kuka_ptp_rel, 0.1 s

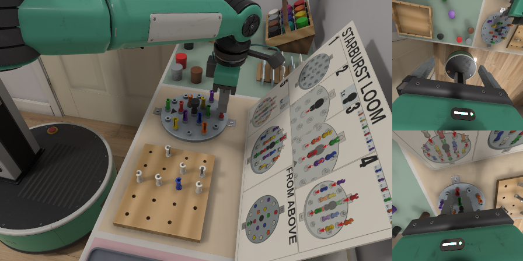R joints 93 12 -107 61 -79 77 47, 728 -53 863, 0 1 -100, 1 -100 -1, 22. L joints 110 37 -87 101 -71 102 -114, 551 156 1119, 0 0 -100, 0 -100 0, 110. Torso joints 575. Camera 756 -556 1302, -12 67 -73, 98 22 4

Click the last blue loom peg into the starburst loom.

R: PTP_REL {A1 0.79, A2 2.61, A3 -0.01, A4 2.75, A5 -0.07, A6 0.13, A7 0.55}
L: PTP_REL {A1 0.01, A2 -0.09, A3 -0.01, A4 -0.07, A5 0.00, A6 0.02, A7 0.02}
